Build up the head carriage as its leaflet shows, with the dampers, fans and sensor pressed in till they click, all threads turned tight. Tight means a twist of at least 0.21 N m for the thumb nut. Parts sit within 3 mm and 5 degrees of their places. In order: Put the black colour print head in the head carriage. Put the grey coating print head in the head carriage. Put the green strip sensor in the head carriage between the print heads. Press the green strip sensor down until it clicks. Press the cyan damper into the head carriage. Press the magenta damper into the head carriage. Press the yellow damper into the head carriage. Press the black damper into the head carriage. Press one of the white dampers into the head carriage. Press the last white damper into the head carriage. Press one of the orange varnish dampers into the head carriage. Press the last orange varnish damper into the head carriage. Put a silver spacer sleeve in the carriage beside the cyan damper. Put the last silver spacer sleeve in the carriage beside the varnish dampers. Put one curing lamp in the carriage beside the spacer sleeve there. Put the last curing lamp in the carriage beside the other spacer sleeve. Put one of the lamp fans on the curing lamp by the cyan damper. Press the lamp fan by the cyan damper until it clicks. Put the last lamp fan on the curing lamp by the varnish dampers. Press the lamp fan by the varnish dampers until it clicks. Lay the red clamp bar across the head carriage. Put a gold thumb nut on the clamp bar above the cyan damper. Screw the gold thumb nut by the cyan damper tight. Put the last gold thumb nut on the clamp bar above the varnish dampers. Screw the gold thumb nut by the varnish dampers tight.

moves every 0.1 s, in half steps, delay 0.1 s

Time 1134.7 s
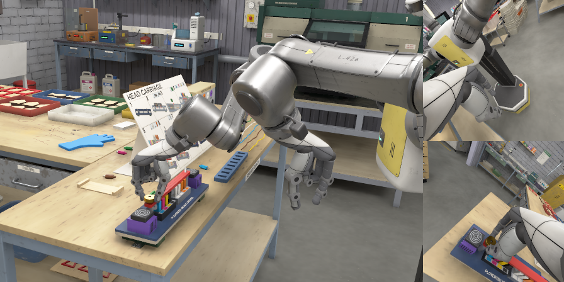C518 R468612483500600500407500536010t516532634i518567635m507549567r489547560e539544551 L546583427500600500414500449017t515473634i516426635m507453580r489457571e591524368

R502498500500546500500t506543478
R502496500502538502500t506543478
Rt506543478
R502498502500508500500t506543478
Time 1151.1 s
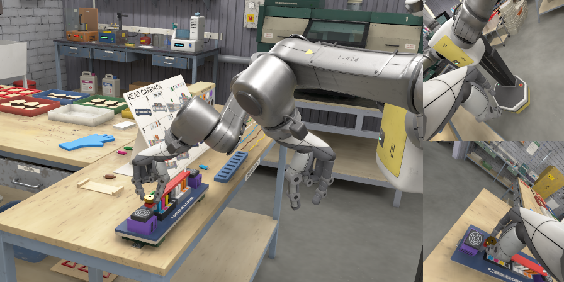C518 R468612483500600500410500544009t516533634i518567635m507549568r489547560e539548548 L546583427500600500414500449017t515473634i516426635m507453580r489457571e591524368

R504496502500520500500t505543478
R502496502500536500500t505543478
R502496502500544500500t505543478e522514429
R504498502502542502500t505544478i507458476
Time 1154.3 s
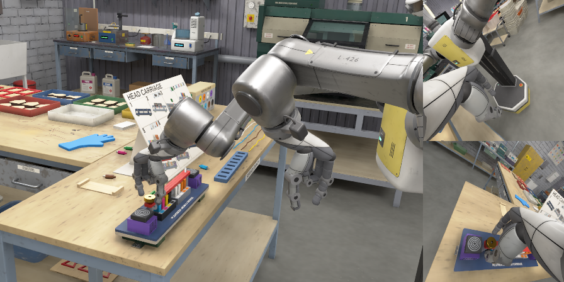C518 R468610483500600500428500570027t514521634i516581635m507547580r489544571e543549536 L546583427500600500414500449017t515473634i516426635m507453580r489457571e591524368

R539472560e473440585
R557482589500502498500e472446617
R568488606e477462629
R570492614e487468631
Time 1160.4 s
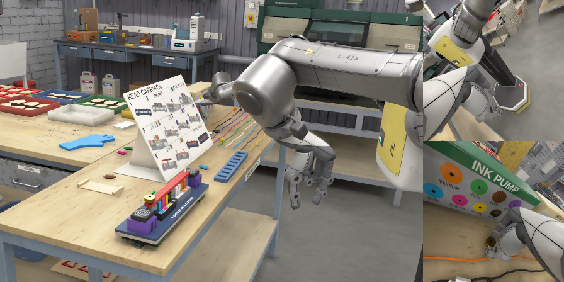C518 R491634708500600500429500570013t515529634i517569636m507547580r489544571e586551657 L546583428500600500414500449017t515473634i516426635m507453580r489457571e591524368

Rt501512497
Rt501513497i501489497m500500497r500500497
Rt501513497m500500497r500500497
Rt501512497m500500497r500500497
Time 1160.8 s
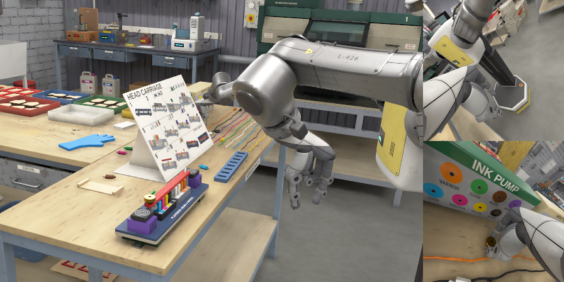C518 R491634708500600500429500570012t515530634i517568635m507547575r489544567e586551657 L546583428500600500414500449017t515473634i516426635m507453580r489457571e591524368

Rt501512497m500500497r500500497
Rt501512497m500500497r500501497
R504494500t501511498m500500497r500501497
Rt501511498m500500497r500501497
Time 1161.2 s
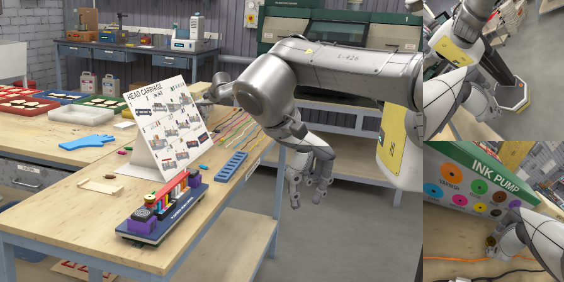C518 R491634708500600500429500570012t515530634i516568635m507548572r489545563e586551657 L546583428500600500414500449017t515473634i516426635m507453580r489457571e591524368

Rt501512497m500500497
Rt501512497m500501497r500501498
Rt501512497
R502490498t501511497r500502499e492494496 Le494502502
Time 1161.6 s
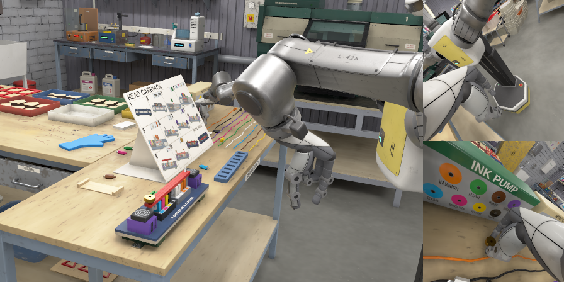C518 R491633709500600500429500570012t515530634i516568635m507548568r489546560e586551657 L546583428500600500414500449017t515473634i516426635m507453580r489457571e591524368

R502478496t500511497
R505460490t500511497
R509444480t500511497
R514428461500498500500t500512497
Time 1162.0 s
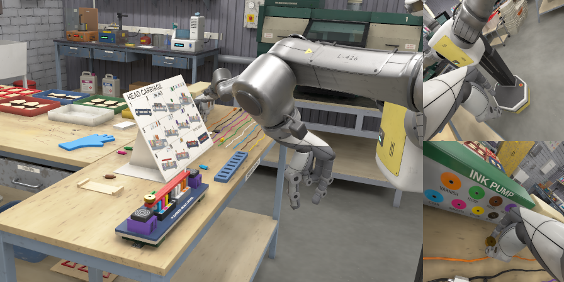C518 R491626707500600500429500570012t515530634i516568635m507549568r489547560e589545658 L546583428500600500414500449017t515473634i516426635m507453580r489457571e591524368

R522422433500496500500t500512497
R527426407498490500500t500511497
R532436392498484500500t500511497e555448513
R532446382498478500500t500511497
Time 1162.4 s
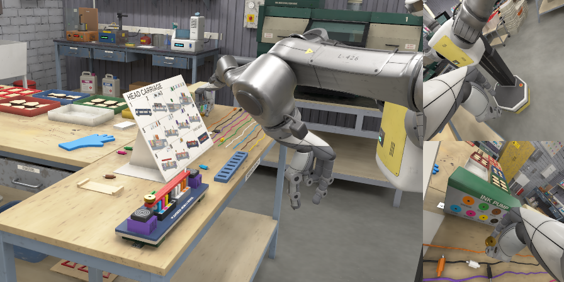C518 R496612690499600501424499565012t515530634i516568635m507549568r489547560e601534662 L546583428500600500414500449017t515473634i516426635m507453580r489457571e591524368

R533456378498474498500t500512497
R531464375498472498500t500512497
R529468373498472498500t500511497
R527474373498472498500t500511497e514482499
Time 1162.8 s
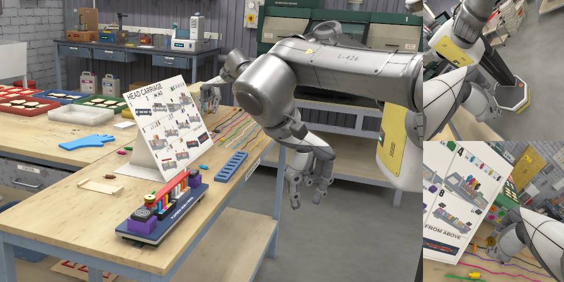C518 R502604664499600501414499550012t515530634i516568635m507549568r489547560e610529663 L546583428500600500414500449017t515473634i516426635m507453580r489457571e591524368

R523478371498472498500t500511497e502482496
R519480369498474500500t500511497
R515484369498474500500t500511497
R511488368498472498500t500511497
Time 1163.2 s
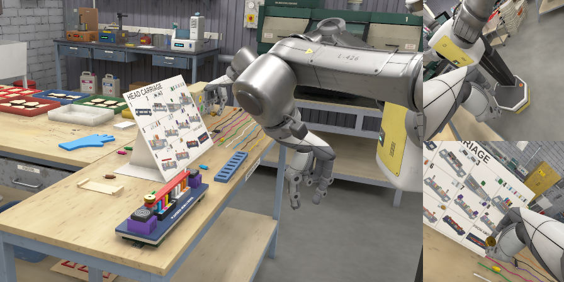C518 R506600637499600501406499533012t515530634i516568635m507549568r489547560e611526663 L546583428500600500414500449017t515473634i516426635m507453580r489457571e591524368

R505488368498472498500t500511497
R499490368498472498500t500511497e445494481
R495492368498472500500t499511497e435492475
R491494369498474500500t499511498
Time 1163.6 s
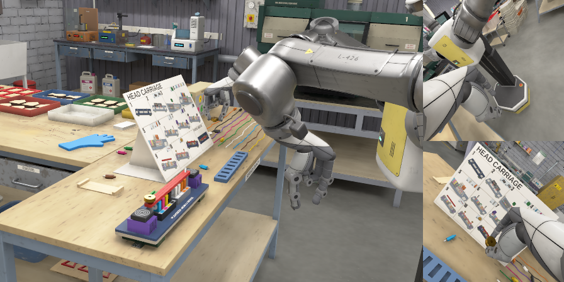C518 R505598610500600501401500514012t515530634i516568635m507549568r489547560e600525659 L546583428500600500414500449017t515473634i516426635m507453580r489457571e591524368

R489496369498474500500t499511498
R483498371498472500500t499511497
R479500373500472500500t499512497e411500449
R475502374500474500500t499512497e409500441
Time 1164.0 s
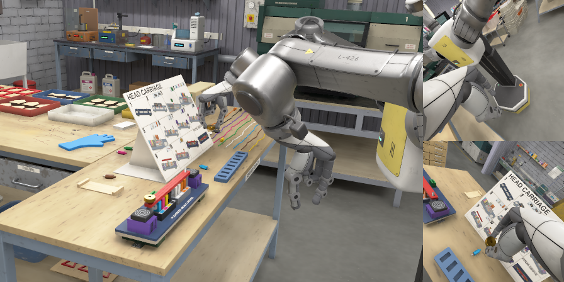C518 R501598583500600501400500494012t515530634i516568635m507549568r489547560e583526651 L546583427500600500414500449017t515473634i516426635m507453580r489457571e591524368

R471502374498474500500t499511497e411504435
R469506374498474500500t499511497e414510431
R467508376498474502500t499511497e416512423
R466512380498476502500t499512497
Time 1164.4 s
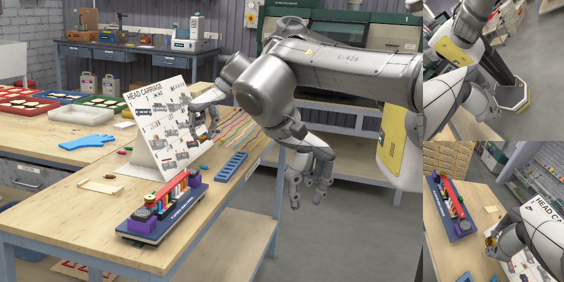C518 R494599556501600500403501476012t515530634i516568635m507549568r489547560e565526636 L546583427500600500414500449017t515473634i516426635m507453580r489457571e591524368

R466516386500482502500t499512497
R469520402500490502500t499512497
R476522427498494502500t499511497e453522437
R486522455t499511497
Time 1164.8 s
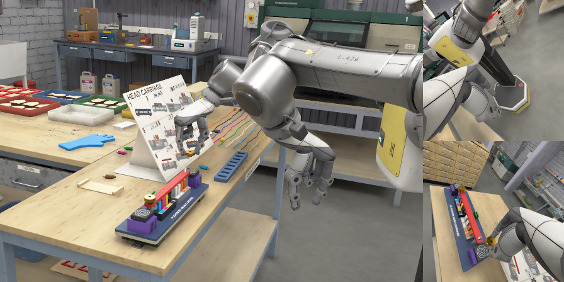C518 R487604535500600501406501466012t515530634i516568635m507549568r489547560e552530621 L546583427500600500414500449017t515473634i516426635m507453580r489457571e591524368

R495520480t499511497
R500516496t499511497
Rt499512497
Rt499512497
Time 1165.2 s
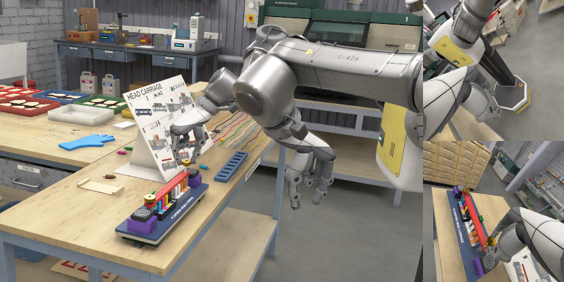C518 R486607532500600500406500466012t515530634i516568635m507549568r489547560e550533618 L546583427500600500414500449017t515473634i516426635m507453580r489457571e591524368

Rt499511497
R502498502t498511497
Rt498511497
Rt498511497
R502500506t498512497
Rt498512497
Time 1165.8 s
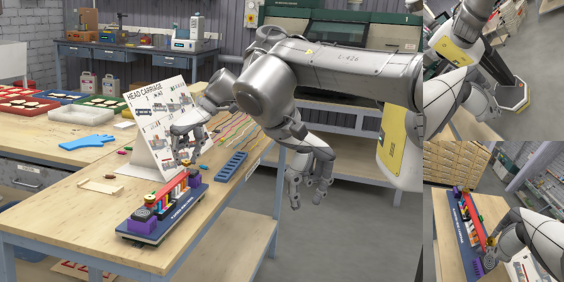C518 R486607532500600500406500466012t515530634i516568635m507549568r489547560e550533619 L546583427500600500414500449017t515473634i516426635m507453580r489457571e591524368

Rt498511497i502488497
Rt498511497
Rt498511497
Rt498512497
